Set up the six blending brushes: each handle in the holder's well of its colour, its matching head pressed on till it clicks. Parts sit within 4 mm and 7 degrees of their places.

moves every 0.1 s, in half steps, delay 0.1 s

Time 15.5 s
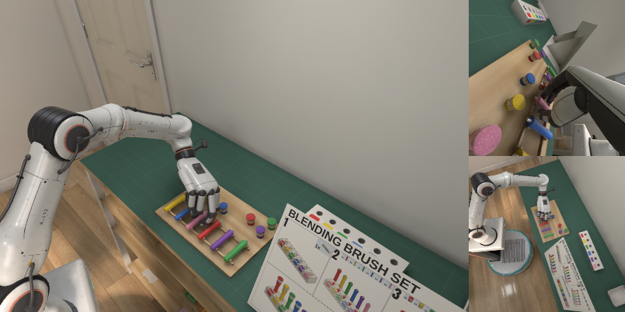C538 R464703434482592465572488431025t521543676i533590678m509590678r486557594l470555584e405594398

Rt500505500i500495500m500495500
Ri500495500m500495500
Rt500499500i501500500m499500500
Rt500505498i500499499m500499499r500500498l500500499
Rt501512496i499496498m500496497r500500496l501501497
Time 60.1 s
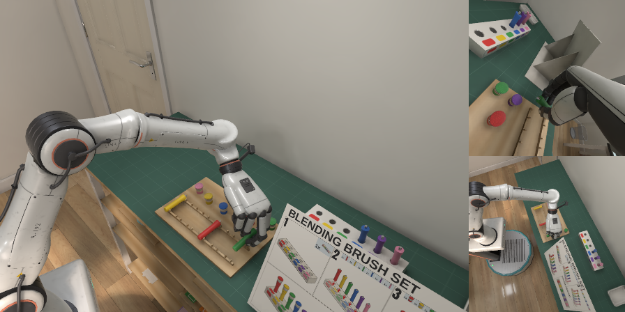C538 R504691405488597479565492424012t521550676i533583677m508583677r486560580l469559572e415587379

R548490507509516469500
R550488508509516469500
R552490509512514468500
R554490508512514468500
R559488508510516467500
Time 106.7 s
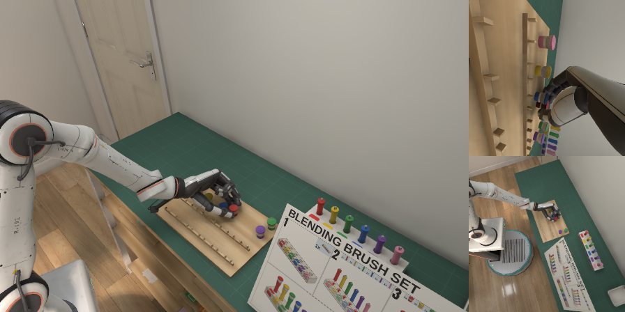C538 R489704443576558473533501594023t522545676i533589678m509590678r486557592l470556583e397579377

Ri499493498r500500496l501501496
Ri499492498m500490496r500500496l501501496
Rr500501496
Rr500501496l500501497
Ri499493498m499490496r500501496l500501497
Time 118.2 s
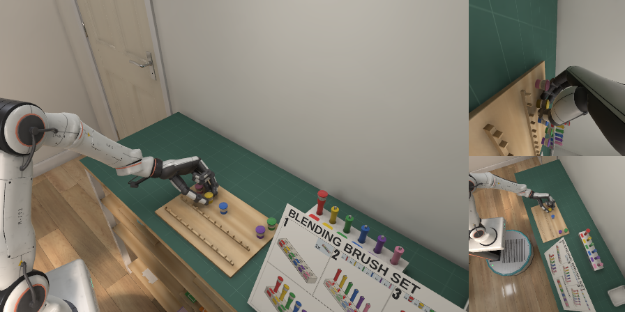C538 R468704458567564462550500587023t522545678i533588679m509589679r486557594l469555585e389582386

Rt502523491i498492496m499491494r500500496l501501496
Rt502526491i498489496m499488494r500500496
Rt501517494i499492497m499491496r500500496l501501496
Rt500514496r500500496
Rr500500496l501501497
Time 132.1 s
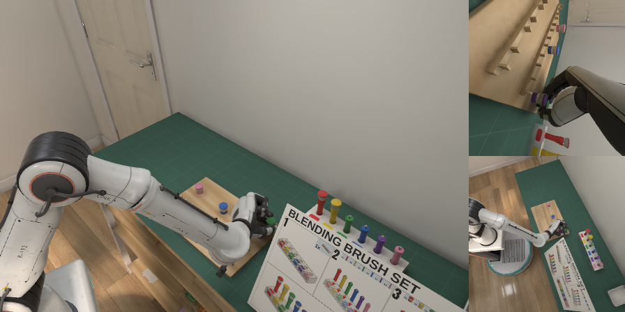C538 R519704426573559535457500590021t521547676i533588677m509590677r486557586l470557577e423585357

R498476499500502500500r499501496l500501497
R501456498
R514444498500510500500
R530442499500520500500t502524492r500502498l500501499
R540446500499526502500
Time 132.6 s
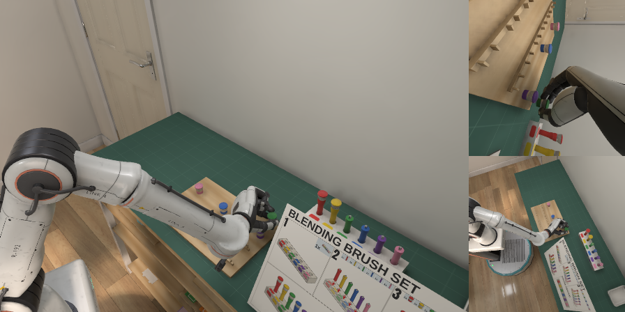C538 R521696426574559532460500592021t521547676i533588677m509590677r486559581l469559573e418582356

R544454498499530502500
R544460493500532500500
R542460492500532500500
R545460492499532502500
R548458493499532502500
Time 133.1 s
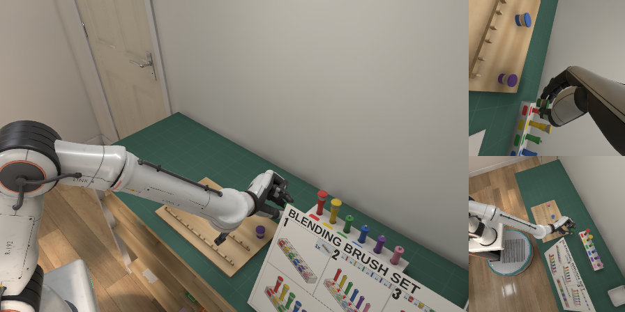C538 R535683424579561508490500600021t521547676i533588677m509590677r486560580l469560572e412579358

R554456492500532500500
R558456492500532500500
R559456490498532499500
R559458490499532497500
R549464492499528497500
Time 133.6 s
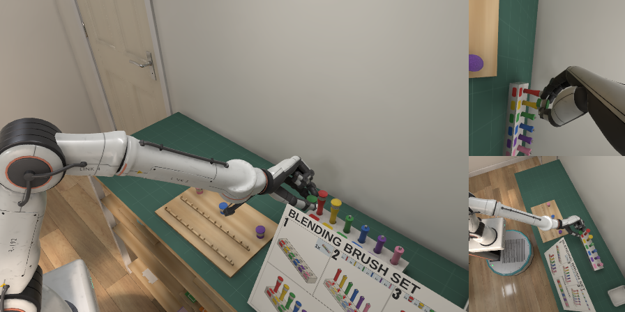C538 R549674421577562485518501598021t521547676i533588677m509590677r486560580l469560572e413580361

R542474492500524500500
R544478493500524500500
R550484494498528499500
R555492494498532499500
R554502496498532499500
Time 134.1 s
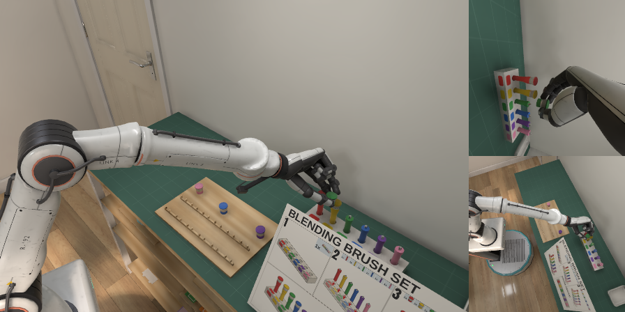C538 R561668418570563466543502590021t521547676i533588677m509590677r486560580l469560572e419585366

R551508497498530499500
R544514498499528497500
R533518497499522497500t501524492i499489497m499487495r500501499
R523526498497516496500
R514530498498512495500
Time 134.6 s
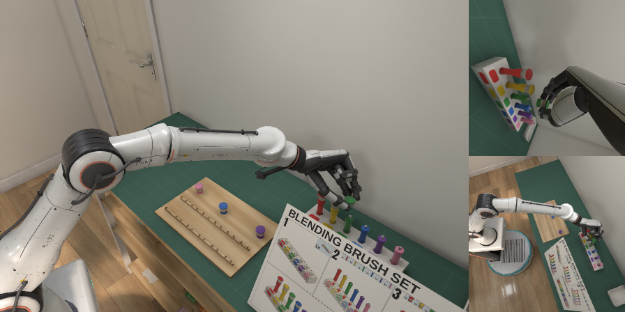C538 R573672416557563448565503576021t521547676i533588677m509590677r486560580l469560572e430596375

R507526499
R503516499
R499508497500500500500
hold
hold
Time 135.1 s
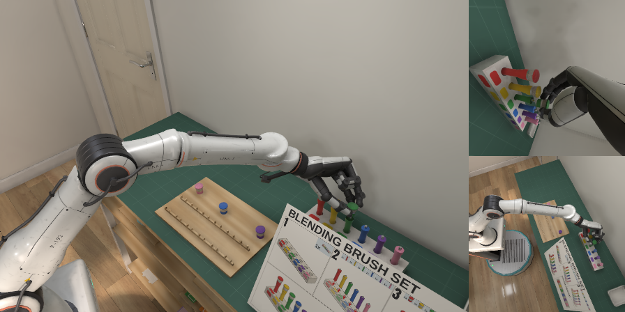C538 R575678416555562444570502572021t520547676i534588677m508590677r486561579l469560572e433600377

R498498499
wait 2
R499500497502500496500
R498506499505500491500
R496510500505500491500
R497510501
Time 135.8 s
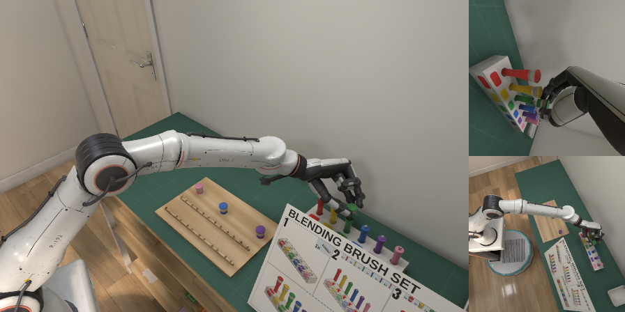C538 R575679416558561445570498572021t520547676i534588677m508590677r486561579l469560572e433600377

R498508499t503524492i498490497m500486495
R498510499
R498508499
hold
hold
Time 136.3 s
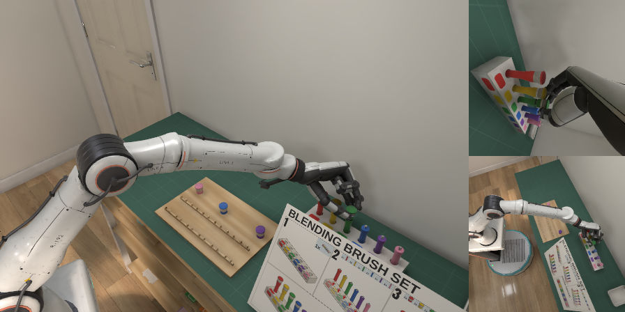C538 R575681416558560446570497572021t520547676i534588677m509590677r486561579l469560572e433600378

R499508497
R499514497
R500518496
R500518496t505524492
R500514496
hold
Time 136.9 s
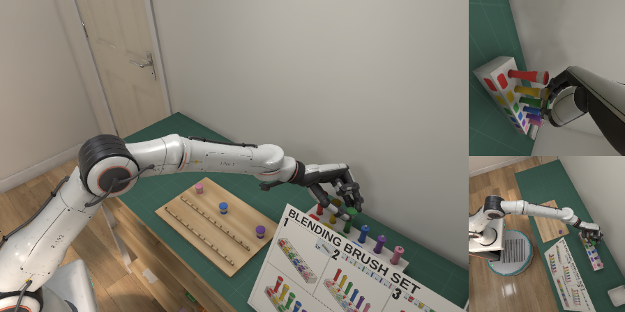C538 R576683416559560446570496572020t519547676i533587677m509590677r486561579l469560572e434601378

R497506496
R495498497
R496496498
hold
R499498497
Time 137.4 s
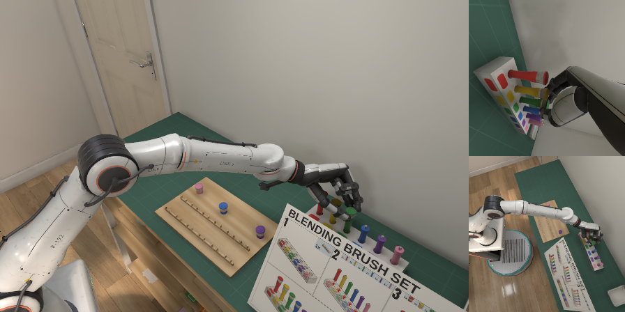C538 R575683416559560446570497572021t521547676i534587677m509590677r486561579l469560572e434601378

hold
Rt503518494i499493498m499489496
Rt501506499i500497500m500496499
Rt500499500i500501500m500501500
Rt500499500i500501500
Rt500499500i500502500m500502500
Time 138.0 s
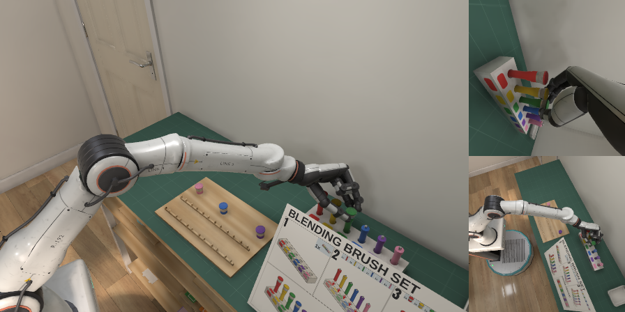C538 R575683416558560446570497572024t521545676i534588678m509591678r486561579l469560572e434601378

Rt500498500i500503500m500502500
Rt500497500i500504500m500503500
Ri500502500
Rt500497500i500501500m500501500r500499502l500499502
Rt501498500i500501500r500497509l501497507
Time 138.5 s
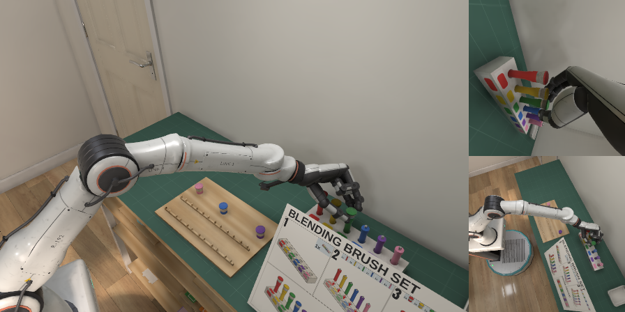C538 R575683416558560446570497572031t520541676i534592678m509594678r486561580l469560573e434601378

Rt501498500r500499507l500498505
Rr500499504l501498507
Rr500500503l500500504
Ri500501500l501500502
Rr500500503l500500502
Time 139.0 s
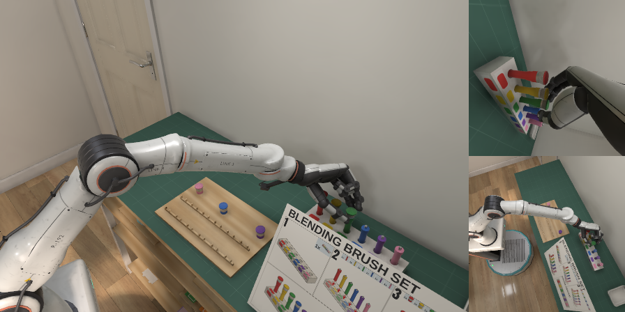C538 R575683416558560446570497572033t521539676i534594678m509594678r486558588l469557581e434601378

R496496498t500496500i500504500m500503500r500500503l501500502
R491486504t500494500i500506500m500506500
R482474513r500500503l501499502
R470464523500498500500t500497500r500499502
R456460529500496500500
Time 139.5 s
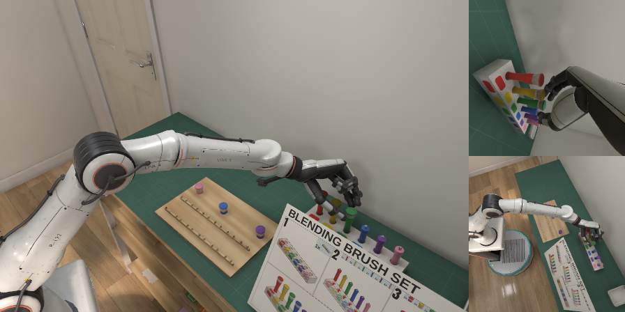C538 R573679418559560446570497572044t521534676i534600678m509600678r486558592l470556584e432599378

R437458535500492500500r500499501
R421462540500490500500
R410470539500488500500
R405480537499488502500
R406494530499488502500
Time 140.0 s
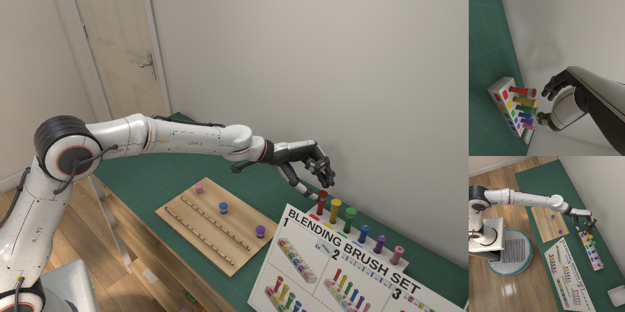C538 R553670429564560452562496578045t521533676i534600678m509600678r486557593l470556584e419588376

R406506526499490502500
R403518522496490503500
R404524520496490503500
R402528520496490503500
R403530518496490503500
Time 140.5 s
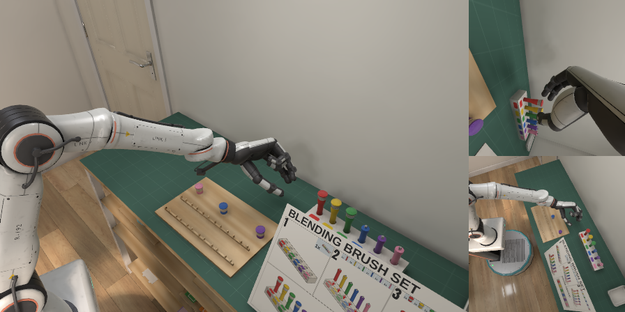C538 R527673437569559458553498585045t521533676i534600678m509600678r486557593l470556584e405579372

R404530516498490504500
R404530516497490505500
R402530515497490505500
R402530515498488504500
R405532514499486502500
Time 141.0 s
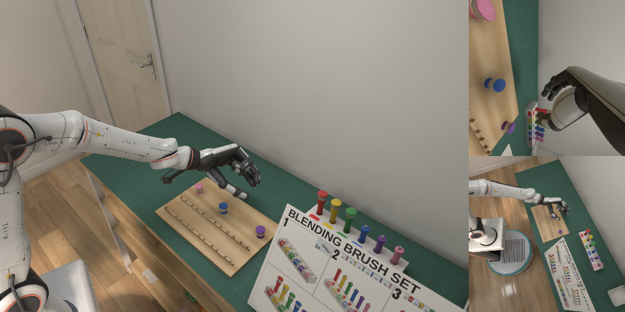C538 R498681443573559466542501591045t521533676i534600678m509600678r486557593l470556584e392575368

R405532514500484500500
R410532512500484500500
R421532509499484502500
R441532506499486502500
R459532501499488502500
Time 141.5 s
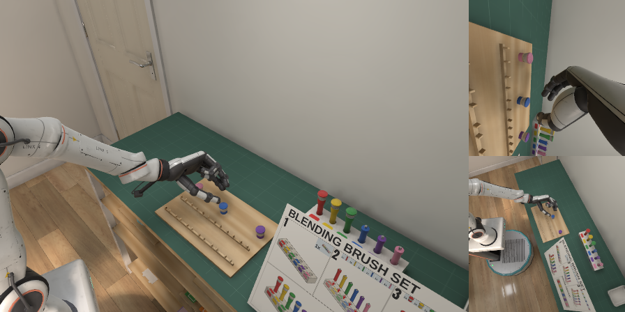C538 R478689447577559476529501596045t521533676i534600678m509600678r486557593l470556584e387573366

R481530497
R500524496502498501500
R505514496
hold
hold
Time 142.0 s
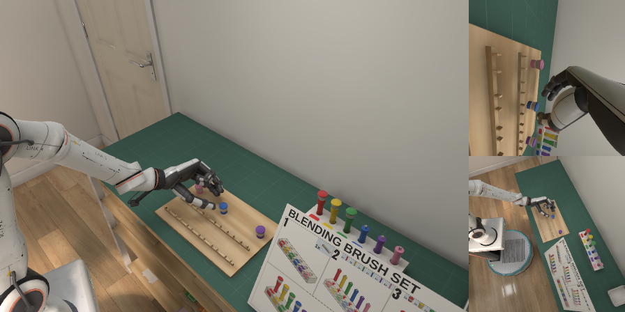C538 R475695447578559480525500597045t521533676i534600678m509600678r486557593l470556584e388574368

R511514497
R519528494
R524536492499500502500
R524534492t500501500i500498500m500498500
R520528492t501503500i499499500
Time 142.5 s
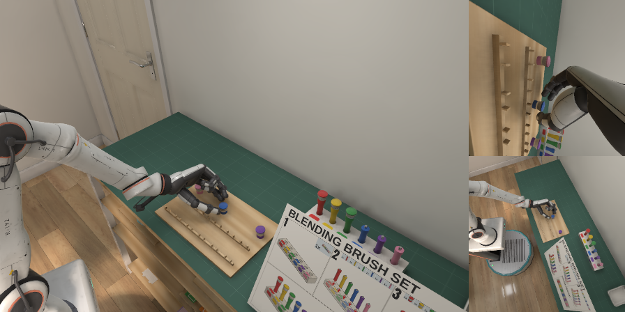C538 R479701446578560479525501597045t521533676i534600678m509600678r486557593l470556584e391576372

R512518495t500501500i500499500
R505508496t501504499i500499500m500498499
Rt501508499i500497500m500496499r500500496l500500497
Rt501515497i500495499m500493498l501500496
Rt502521495i499490498m500490497r500500496l501501496
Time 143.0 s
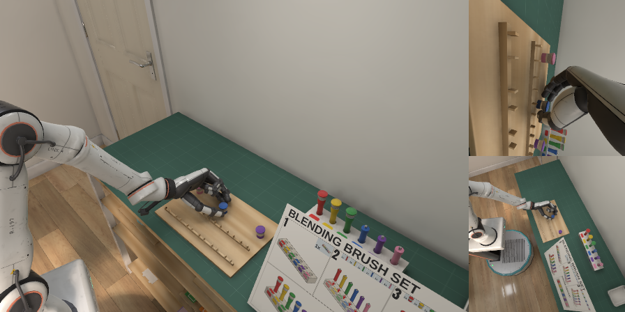C538 R481704446578560480525500597035t522540675i533596677m509596677r486557591l470556583e394577375

Rt501520494i499488498m500489497r500500496l501501496
Rt501516496i500488498m500489497r499500496
Rt500514496m499488496r499501496l501501497
Rt500516496i500490498m499487496r500501496l500501497
R499504493497500501500t500517495i499489498m499486496r500501496l500501497
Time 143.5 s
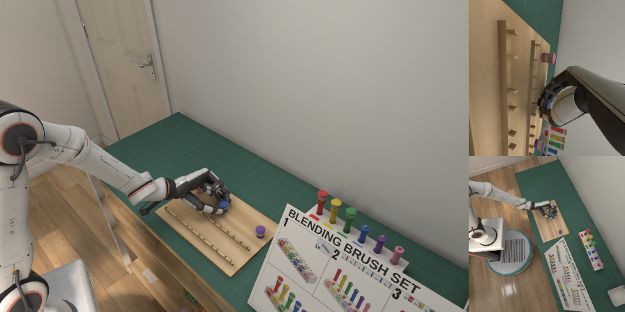C538 R481704446578559480525500597021t523549674i533591677m509592677r486557585l470557577e394577375

Rr500501496l500501497
Rt500519494i499488497m500485495l500501497
R500494496
R501476498m500485494r499502498l500501498
R510454498498502499500t500518494i499491497m500487495
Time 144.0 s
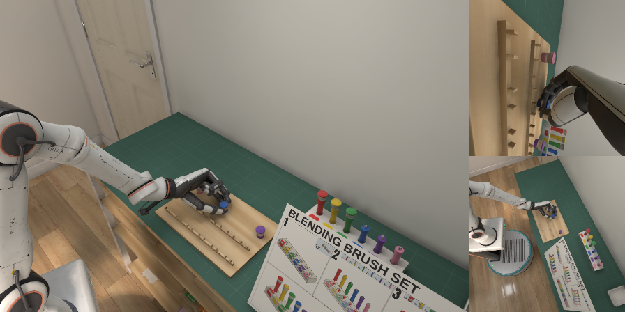C538 R481704446578559480525501597021t523548675i533589677m509591678r486558581l469559573e394577375

R524442492498506499500t500520494m500487495
R548444482497514501500t499513496i500494498m500490496r500502499
R575448473496520503500t499516495i499493498m499488496
R591456468496522503500t500515495i499494499m499489496
R594458465499522502500t500518494i499493498m499488495
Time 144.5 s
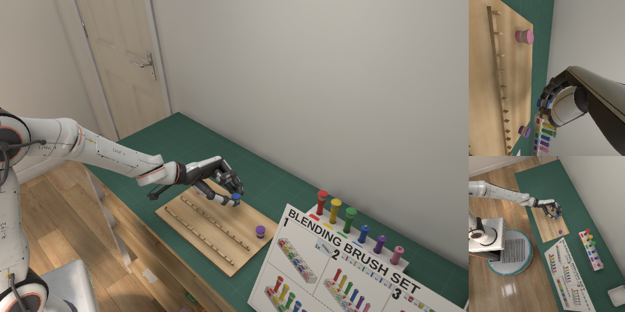C538 R494690441574559469536503593021t523547675i533589677m509591678r486561579l469560572e392575368

R595460463500520500500t500521493i499492498m500487495
R595462463500516500500t500522492i499491497m500486494
R596464462501516498500t501523492i499490497m500485494
R597464460500514496500
R594464461500514496500
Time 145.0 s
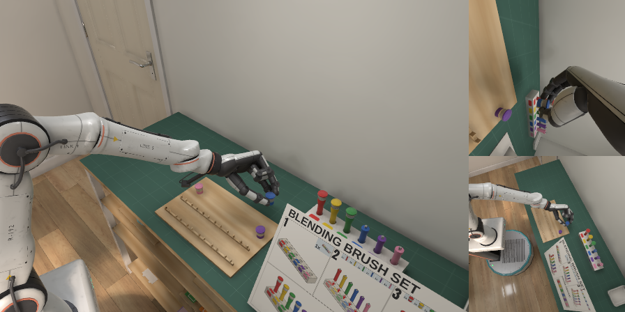C538 R523679430567560456552504585021t523548675i534589677m509591678r486561579l469560572e402578370

R598464458500514496500
R598466458500516496500
R595470459499516497500
R599472461499516497500
R602478463500516496500
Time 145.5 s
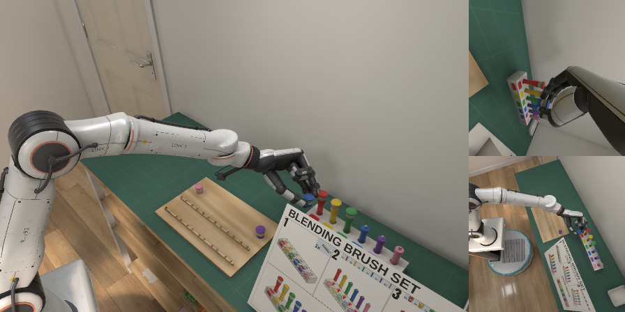C538 R547671420561559447564504577021t523548675i534588677m509591678r486561579l469560572e412582372

R601488464500516496500
R603498465502514496500
R596506466502512496500
R586512468502512496500
R567520474499508497500
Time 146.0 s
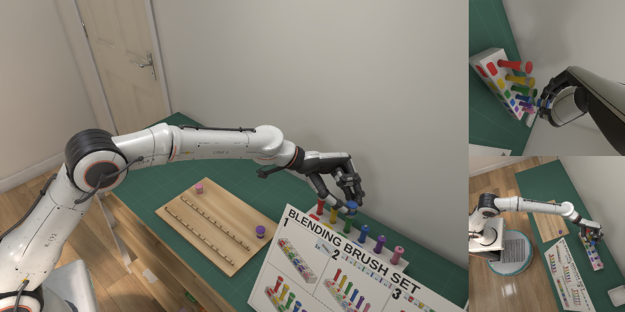C538 R574671410552559439574503567021t523548675i534588677m509591678r486561579l469560572e430596376

R547528479499504497500
R527528487500502496500
R512524495
R503516499
R498506499t500516495i499494498m499487495
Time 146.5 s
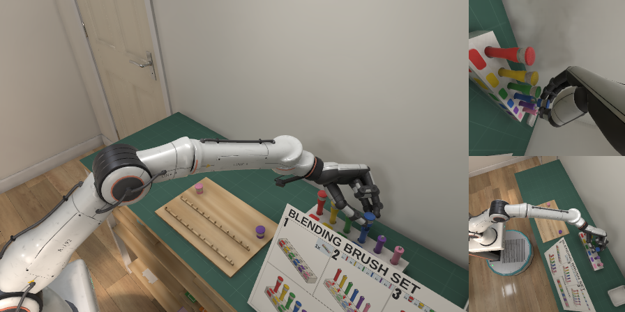C538 R584678406550559437577502564021t523548675i534588677m509591678r486561579l469560572e439606377

Rt500515496i499495499m499488496
hold
hold
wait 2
R498500499
hold
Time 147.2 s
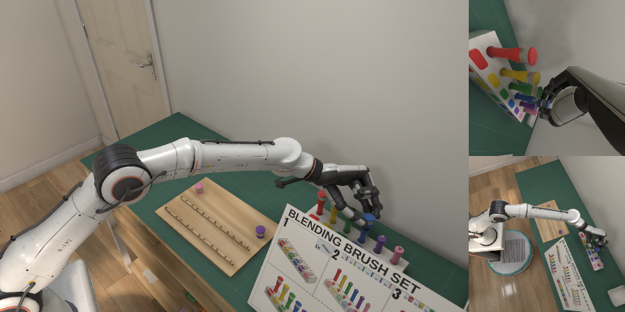C538 R584678406551559437577502564021t523547676i534589678m509590678r486561579l469560572e439607377

hold
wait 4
R498500499502500501500
R498502499506500501500
R498504499506500501500
R498506499504500500500
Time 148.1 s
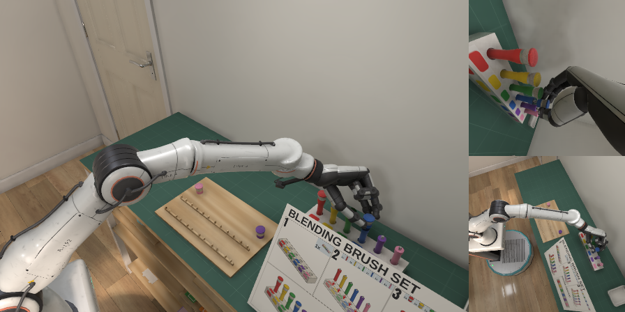C538 R584679407550561438577501564021t523547676i534589678m509590678r486561579l469560572e439606377

R499510502
R498510499
R498504499
hold
R498498499
hold
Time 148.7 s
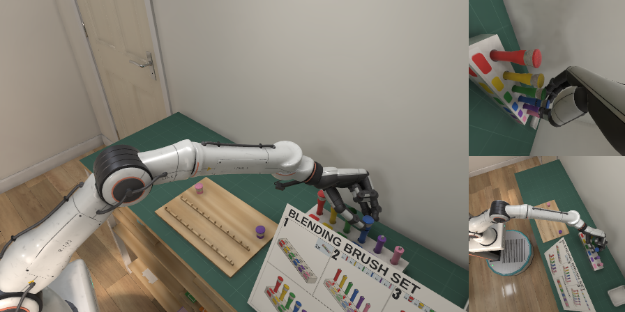C538 R584681407550561439577500564021t523547676i534589678m509590678r486561579l469560572e439607377

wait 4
R499506497
R502516496498500499500
R502520496t502517494i499494498m500487494
R500520496t503520494i498493498m500486494
R500514496t503523492m500485493
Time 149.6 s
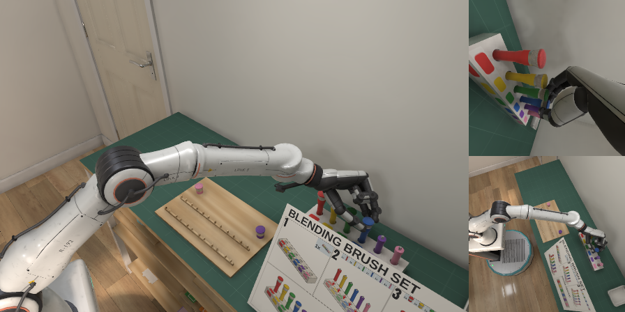C538 R584683407551561439577500564021t522547676i533588677m509590678r486561579l469560572e440608378

R498514495t503524492i499492498m499485494
R497506496
R497498496
R497496496
hold
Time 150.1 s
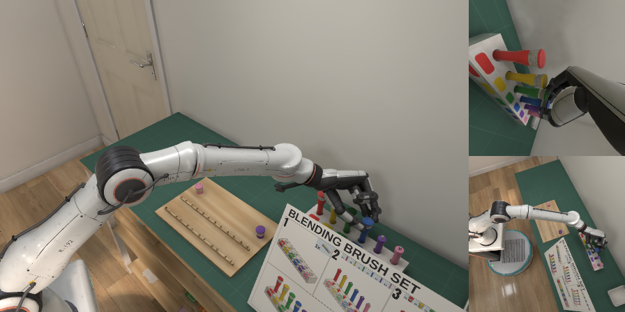C538 R584683407551561439577500564021t522547675i533588678m508590678r486561579l469560572e440608378

hold
Rt502517495i499495499m500488495
Rt501512497i499497499m500491497
Rt500504499i500499500m500497499
Rt499500500i500500499m500501500
Rt500499500i500501500
Rt500499500i500502500m500502500
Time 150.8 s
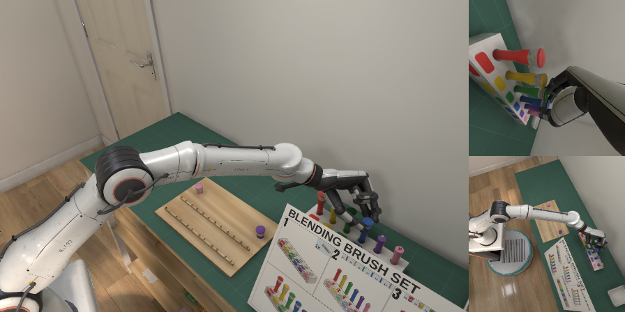C538 R584683407551561439577500564024t523545676i534589678m509592678r486561579l469560572e440608377

Rt500498499i500502500
Ri500503500m500502500
Rt500498500i500502500
Rt500498501r500498503l501498503
Rt499497501i500501500r500498505l500498505
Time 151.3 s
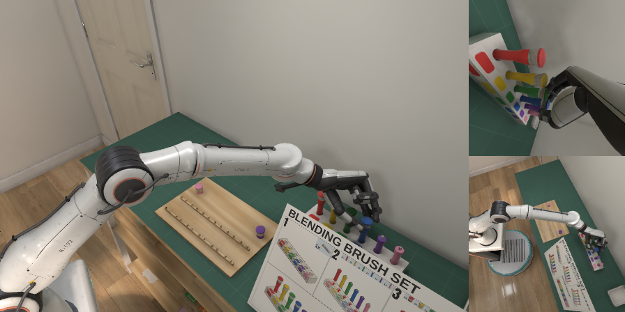C538 R584683407551561439577500564028t523543675i534592678m509594678r486561579l469560572e440608377

Rt499497501r500497510l501497509
Rr500498508
Ri500501500r500500505l501500504
Rr500500503l501500502
Rt500499500r500500503l500500502
